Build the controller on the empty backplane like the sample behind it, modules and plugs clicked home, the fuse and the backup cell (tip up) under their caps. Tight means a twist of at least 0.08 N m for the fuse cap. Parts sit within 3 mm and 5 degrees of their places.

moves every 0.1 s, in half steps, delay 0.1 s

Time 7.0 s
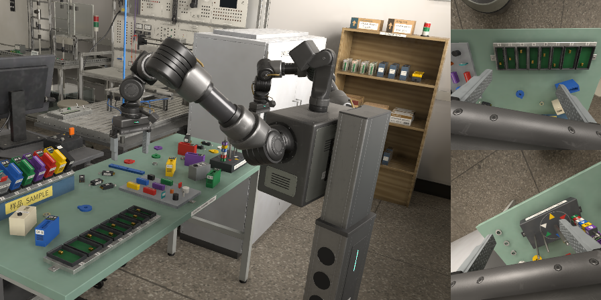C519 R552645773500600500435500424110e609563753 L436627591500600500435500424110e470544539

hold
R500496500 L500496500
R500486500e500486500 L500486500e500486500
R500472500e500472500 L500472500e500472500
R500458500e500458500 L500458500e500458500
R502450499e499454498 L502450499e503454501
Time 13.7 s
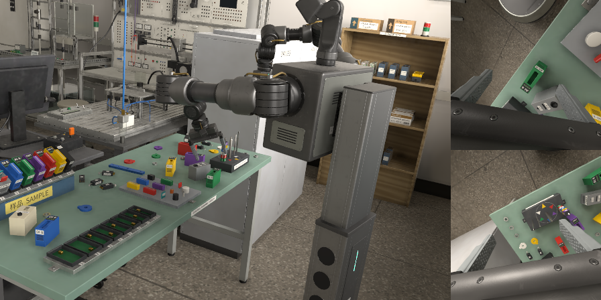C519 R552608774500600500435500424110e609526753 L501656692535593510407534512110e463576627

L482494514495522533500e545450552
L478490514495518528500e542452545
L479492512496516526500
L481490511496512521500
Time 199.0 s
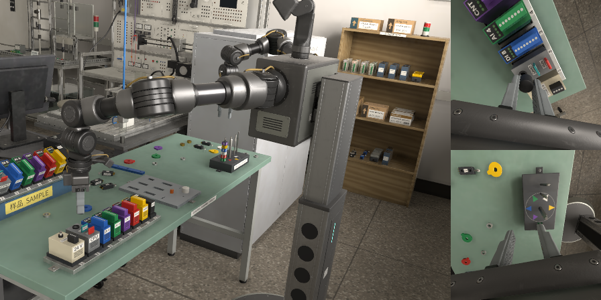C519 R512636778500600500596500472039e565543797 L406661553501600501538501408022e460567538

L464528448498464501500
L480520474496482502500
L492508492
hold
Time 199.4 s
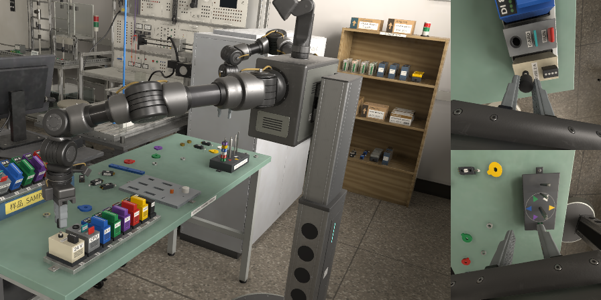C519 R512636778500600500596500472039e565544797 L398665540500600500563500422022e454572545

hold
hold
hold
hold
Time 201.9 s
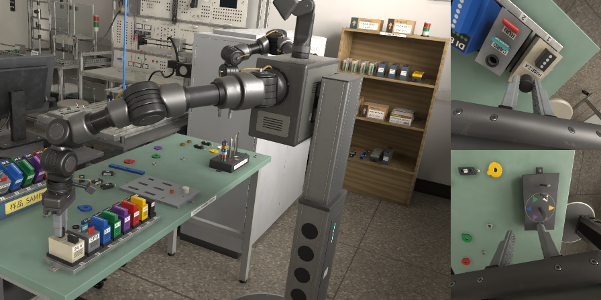C519 R512636779500600500596500472039e565543797 L398672540500600500493500400022e453573548

L500504500500610500500
L500504500500610500500e498500501
L500504500500612500500
L500504500500614500500e504506498
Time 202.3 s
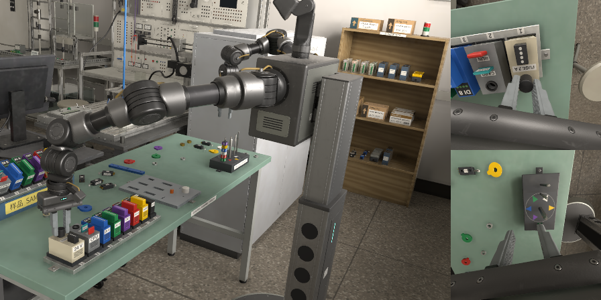C519 R512636779500600500596500472039e565543797 L398672541500600500426500433022e453573548

L500504500500614500500
L500504500500612500500e504506498
L500504500500612500500
L500504500500610500500
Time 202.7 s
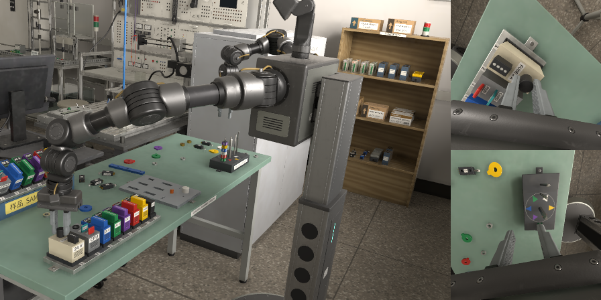C519 R512636779500600500596500472039e565543797 L398672541500600500401500515022e453574548

L500504500500612500500e499506498
L500504500502614499500
L500504500503614501500
L500504500501614502500e502500495
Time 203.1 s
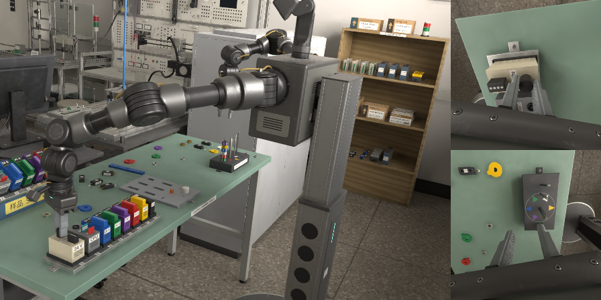C519 R512636779500600500596500472039e565543797 L398672541500600500439501579022e453574548

L498504501500612500500
L498504501500612500500e500504500
L498504501500612500500
L498504501502612499500e500504500
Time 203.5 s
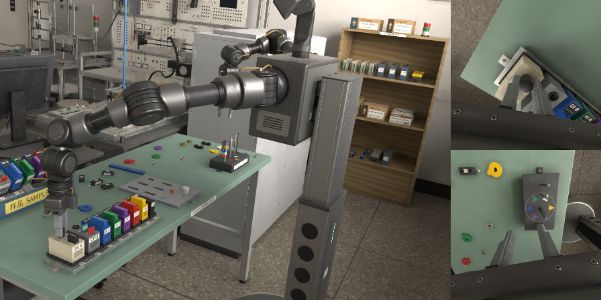C519 R512636779500600500596500472039e565543797 L398672540500600500512500599022e453574548

L498504501502612499500
L498504501501612502500e500504496
L498504501501612502500
L498504501502612499500
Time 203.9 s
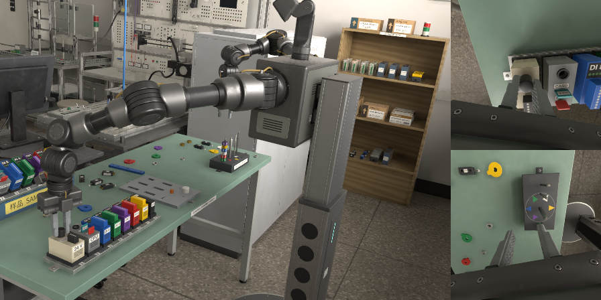C519 R512636779500600500596500472039e565544797 L398672540500600500578500563022e453574548

L498504501500606500500
L498504501500570500500
hold
hold
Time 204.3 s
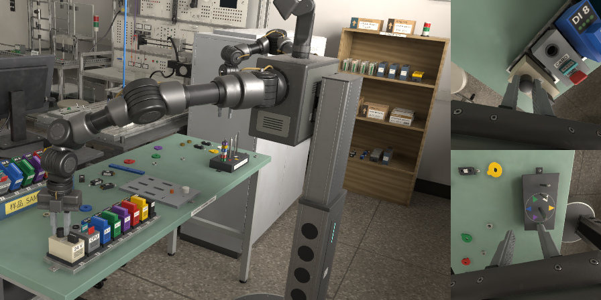C519 R512636779500600500596500472039e565543797 L398673540500600500600500501022e452572548

hold
L501502502500500500510
L501502502500500500507
hold
L499500498
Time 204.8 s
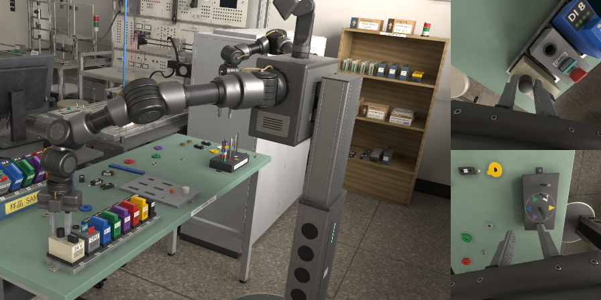C519 R512636779500600500596500472039e565543797 L398673541500600500600500499028e452572548

hold
hold
L500500500500476500500
L500500500500434500500
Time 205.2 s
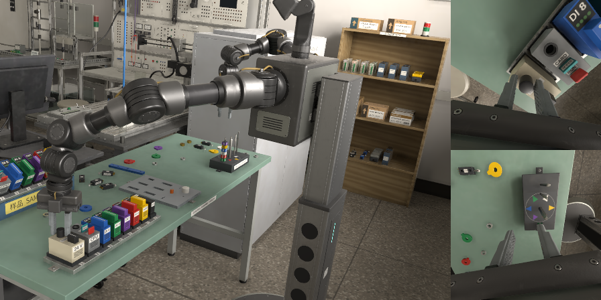C519 R512636779500600500596500472039e565543797 L398673541500600500600500499029e452572548

L500500500500400500500
L500500500500388500500
L502500499500384500500
L502500499500384500500
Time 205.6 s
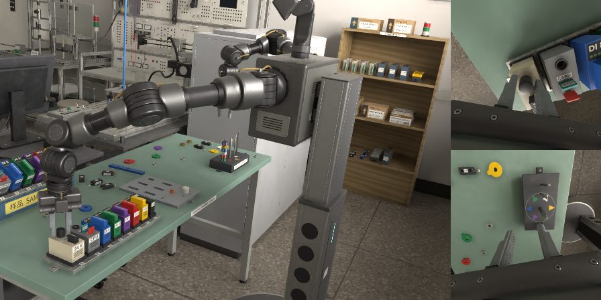C519 R512636778500600500596500472039e565543797 L398673541500600500584500554029e453574548

L500500500500386500500
L500500500500386500500
L501500502500386500500
L501500502500384500500
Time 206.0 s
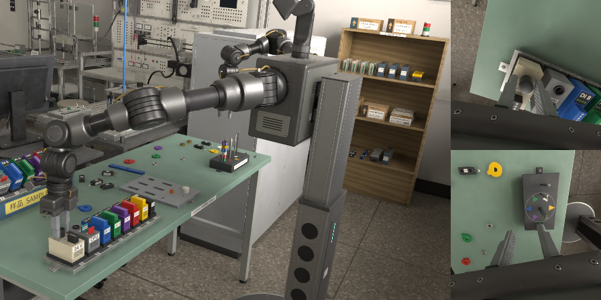C519 R512636778500600500596500472039e565543797 L398673540500600500530500596029e453577548

L500500500500384500500
L500500500500384500500
L500498500500384500500
L500498500500386500500
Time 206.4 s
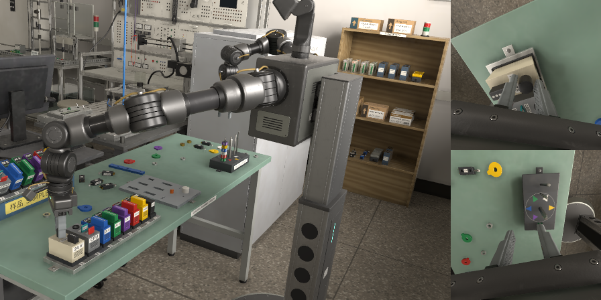C519 R512636778500600500596500472039e565543797 L398673540500600500443500582029e454580548

L500500500500386500500
L500500500500386500500
L500500500500384500500
L503500501500386500500
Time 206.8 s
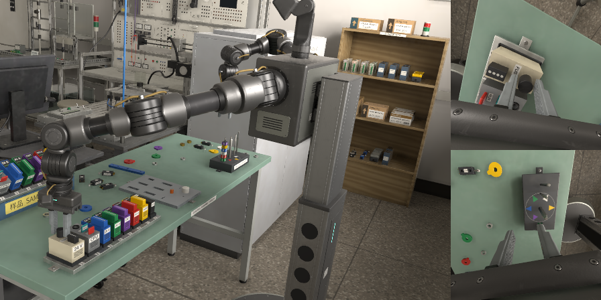C519 R512636778500600500596500472039e565543797 L398673540500600500401500516029e454582548

L502500499500386500500
L500500500500384500500
L500500500502386499500
L501500502502386499500
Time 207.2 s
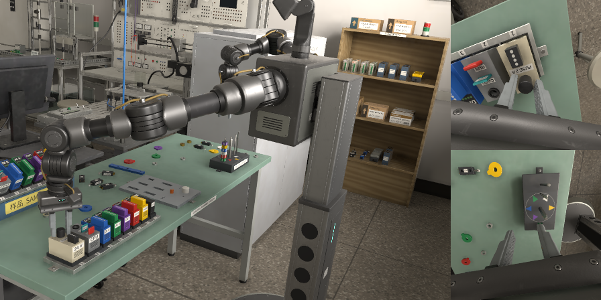C519 R512636778500600500596500472039e565543797 L398673540500600500420500441029e455584548

L500500500500386500500
L500500500500386500500
L500498500500386500500
L500498500500384500500
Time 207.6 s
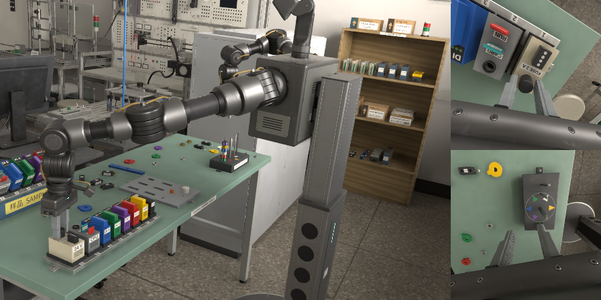C519 R512636778500600500596500472039e565543797 L398673541500600500486500401029e454587549

L501500502500384500500
L501500502502384499500
L500500500502410499490
L500500500500452500500
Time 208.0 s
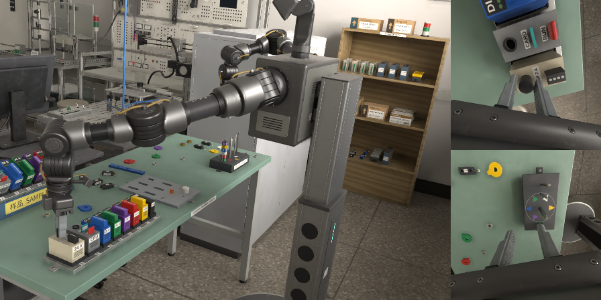C519 R512636779500600500596500472039e565543797 L398673541500600500554500416029e454588550

hold
hold
L500498500500500500500
hold
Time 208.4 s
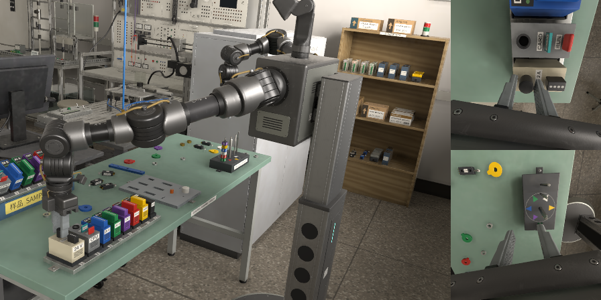C519 R512636778500600500596500472039e565543797 L398673541500600500577500436029e454589550

hold
L500500500
L500500500500524500495
L500500500500568500500
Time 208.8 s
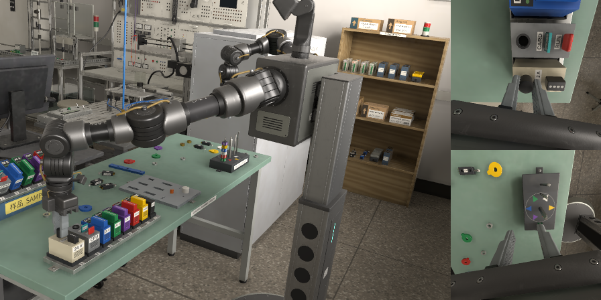C519 R512636778500600500596500472039e565543797 L398673540500600500577500436022e454589550

L500500500500604500500
L500500500500616500500e502488495
L500500500500618500500
L500500500500618500500
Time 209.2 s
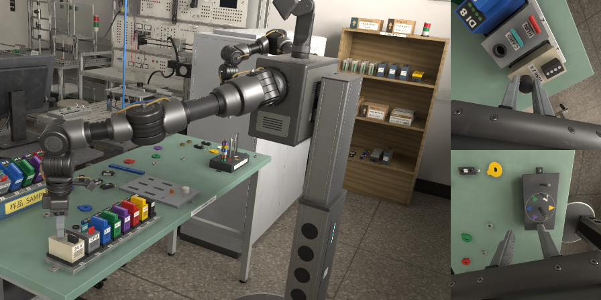C519 R512636778500600500596500472039e565543797 L398673540500600500528500404022e454587550

L500500500500618500500
L500500500500620500500
L500500500501620502500
L500500500501616502500
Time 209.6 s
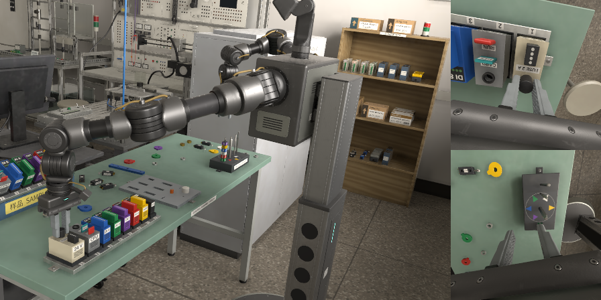C519 R512636778500600500596500472039e565543797 L398673540500600500439500420022e454585549

L500500500500618500500
L500500500500618500500
L500500500500618500500
L500500500500618500500
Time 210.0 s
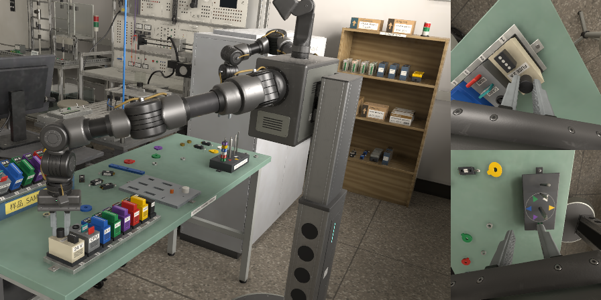C519 R512636779500600500596500472039e565543797 L398673541500600500401500490022e454584549

L500500500500618500500e498482496
L500500500501620502500
L500500500501618502500
L500500500500618500500
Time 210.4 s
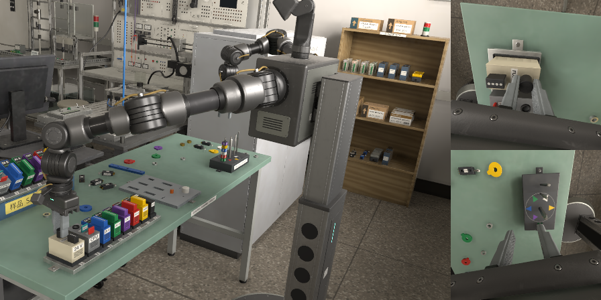C519 R512636779500600500596500472039e565544797 L398673540500600500425500566022e454581548

L498500501500618500500
L498500501501618502500
L498500501501618502500
L500500500500620500500
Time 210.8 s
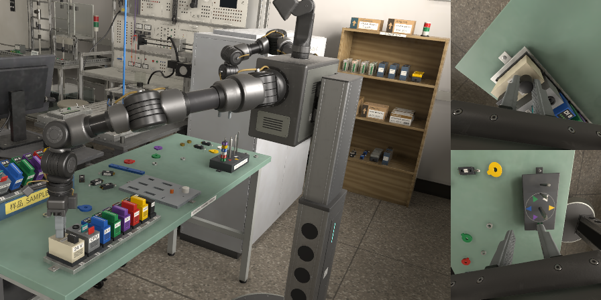C519 R512636779500600500596500472039e565544797 L398673540500600500497500600022e454579548

L500500500500618500500
L500500500502618499500
L500500500502618499500
L500498500500616500500
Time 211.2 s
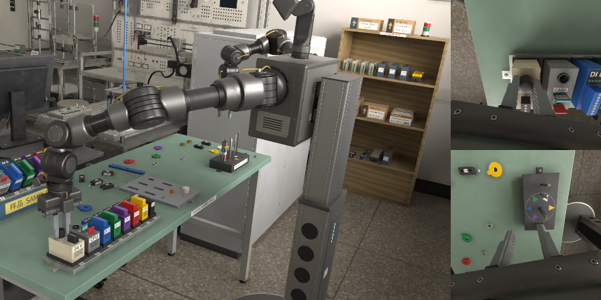C519 R512636779500600500596500472039e565544797 L398673540500600500572500570022e453576548

L498498501500616500500
L500498500500618500500
L500498500500594500500
L500498500502550499500
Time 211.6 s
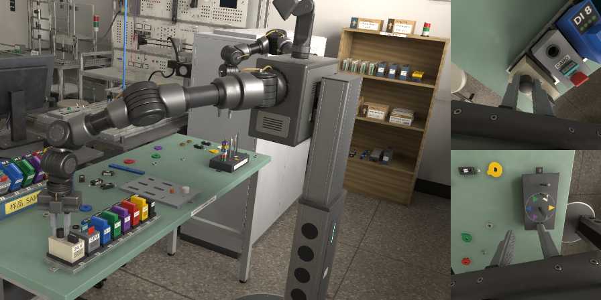C519 R512636778500600500596500472039e565544797 L398673540500600500600500496022e453574548

hold
hold
hold
L500500500500500500510
L500500500500500500507
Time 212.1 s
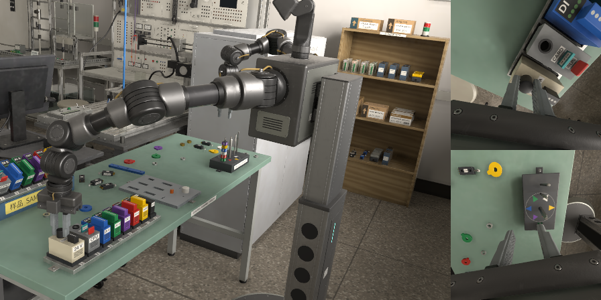C519 R512636778500600500596500472039e565543797 L398673540500600500599500483022e453573548

hold
L500502500500492500500
L500502500500456500500
L500500500500416500500
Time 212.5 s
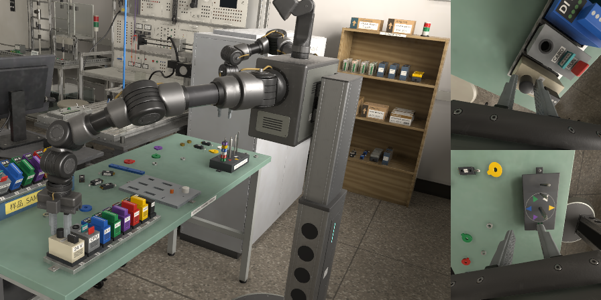C519 R512636779500600500596500472039e565543797 L398673541500600500599500483029e453573548

L502498499500394500500
L503500501500390500500
L500500500500390500500
L500500500500390500500e500506500
